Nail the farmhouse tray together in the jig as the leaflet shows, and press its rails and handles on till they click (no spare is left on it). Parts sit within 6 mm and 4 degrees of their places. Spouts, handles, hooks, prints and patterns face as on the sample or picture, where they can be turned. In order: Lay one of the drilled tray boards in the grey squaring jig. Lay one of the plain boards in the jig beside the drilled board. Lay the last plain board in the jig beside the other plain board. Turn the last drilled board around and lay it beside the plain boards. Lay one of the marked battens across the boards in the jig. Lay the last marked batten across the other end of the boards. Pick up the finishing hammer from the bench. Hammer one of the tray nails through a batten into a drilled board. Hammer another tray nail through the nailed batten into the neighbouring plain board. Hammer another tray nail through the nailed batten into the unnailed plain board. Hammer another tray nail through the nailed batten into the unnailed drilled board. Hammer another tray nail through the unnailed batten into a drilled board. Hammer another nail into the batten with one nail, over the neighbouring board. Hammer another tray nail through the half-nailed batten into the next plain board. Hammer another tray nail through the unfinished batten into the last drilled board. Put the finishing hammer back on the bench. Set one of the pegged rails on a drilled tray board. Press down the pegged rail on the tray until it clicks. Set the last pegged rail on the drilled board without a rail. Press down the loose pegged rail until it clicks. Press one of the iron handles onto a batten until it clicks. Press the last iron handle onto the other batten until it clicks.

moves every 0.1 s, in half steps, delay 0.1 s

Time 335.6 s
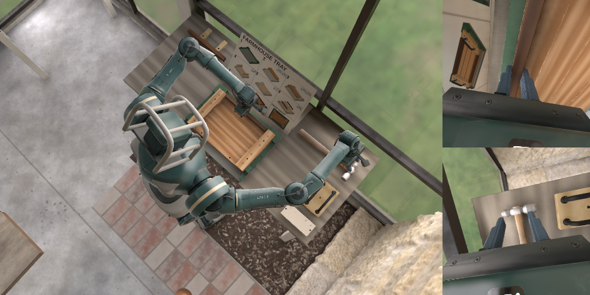C574 R616914341529593478433503426043e546863302 L502930411500600502431501428018e444853451

hold
L500494500
hold
hold
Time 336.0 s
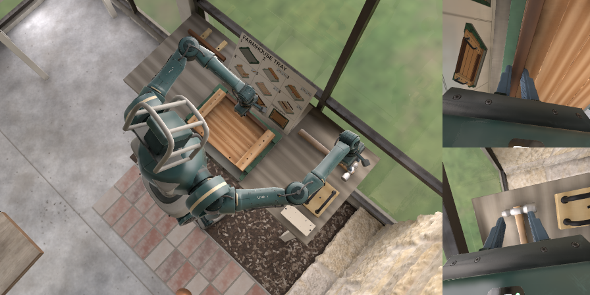C574 R616914342529593478433503426043e546863302 L502929411500600502431501428018e444852451

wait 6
L500488500
L497480500
L497484500
hold
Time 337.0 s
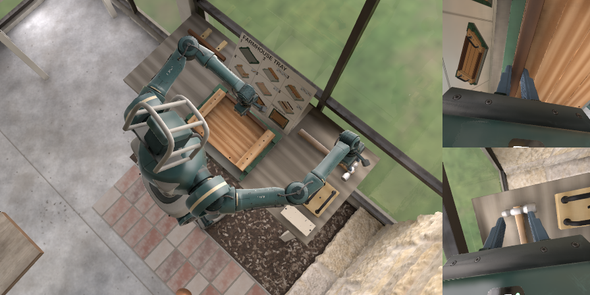C574 R616914342529593478433503426043e546863302 L502927411500600502431501428018e443851451

hold
hold
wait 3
L500508500497498498500
L501514498493498492500
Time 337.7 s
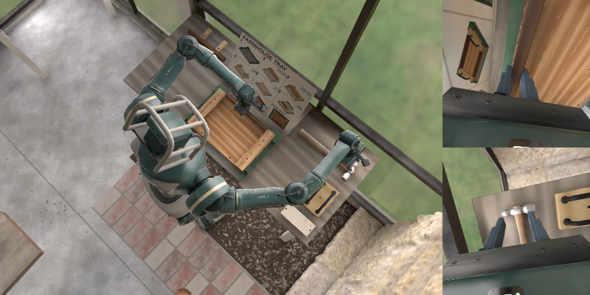C574 R616914342529593478433503426043e546863302 L502926411500600502431501428018e443851451

L500518500495498494500
L498518499
L500518500498500499500
L500518500
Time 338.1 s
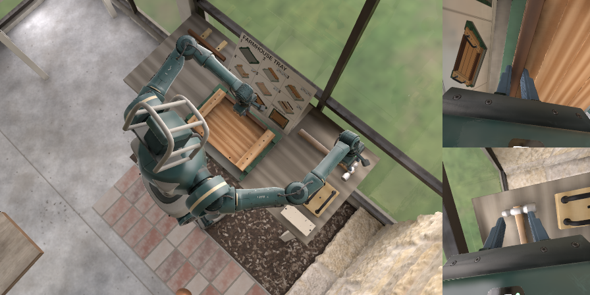C574 R616914342529593478433503426043e546863302 L502930411503600498432501427018e441853453

L500512500
hold
hold
L500502500
L500502500500500500510
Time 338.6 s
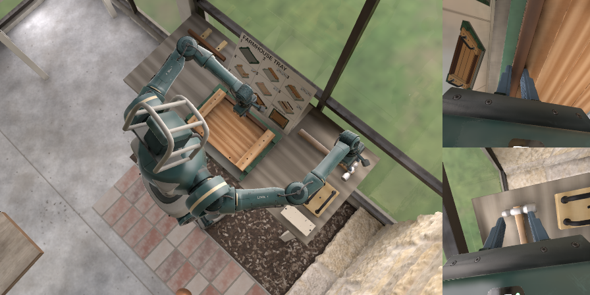C574 R616914342529593478433503426043e546863302 L502932411504600498432501427018e442855453

L500502500500500500508
hold
hold
L501496498
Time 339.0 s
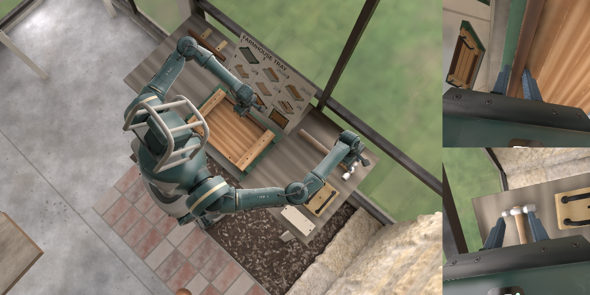C574 R616914342529593478433503426043e546863302 L502932411503600498432501427026e442855453

L502478497
L504462498
L503472500
L500490500
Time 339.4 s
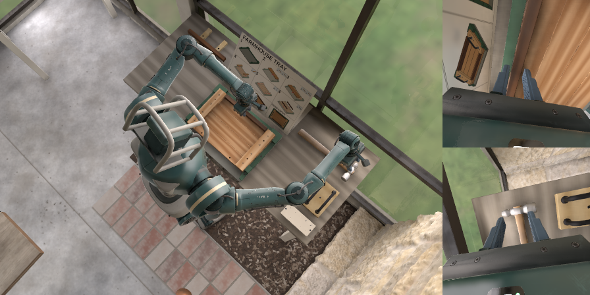C574 R616914342529593478433503426043e546863302 L502927411504600498432501427026e442853453

hold
L500500500500500500474
hold
hold
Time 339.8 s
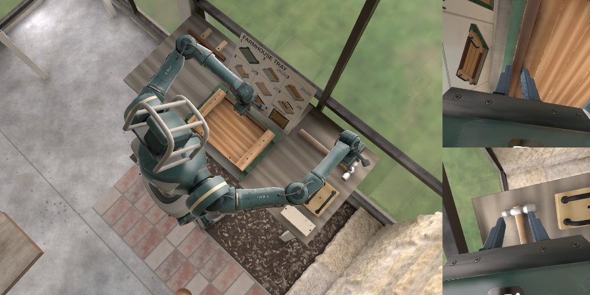C574 R616914342529593478433503426043e546863302 L502926411504600498432501427016e441852453

hold
hold
hold
L500502500
L500508500
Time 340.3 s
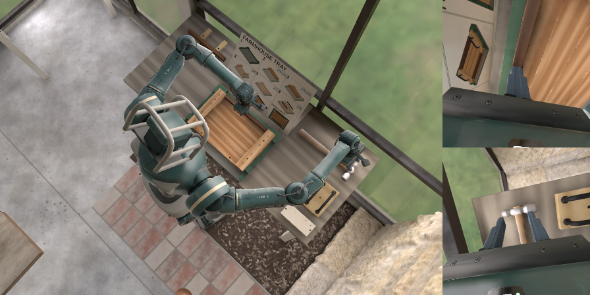C574 R616914342529593478433503426043e546863302 L502926411504600498432501427000e441852453

L500514500
L500518500
L500520500e505500496
L500528500e504508498
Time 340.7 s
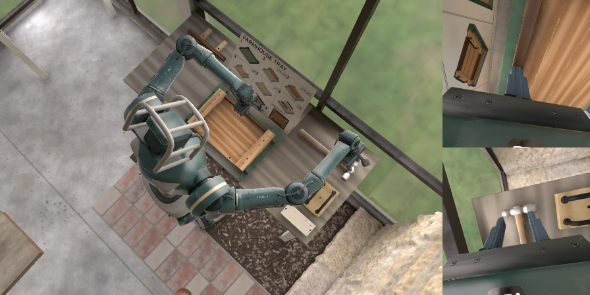C574 R616914342529593478433503426043e546863302 L502928411504600498432501427000e442853453

L500532500e503518500
L500534500e503518500
L500530500e504512498
L500512500
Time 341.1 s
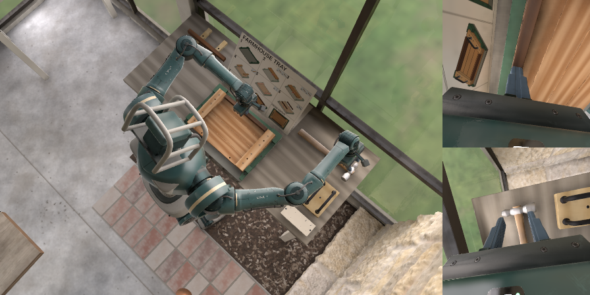C574 R616914341529593478433504426043e546863302 L502928411504600499432502427000e442852452

L500496500498500499526
L500492500
L500492500
hold
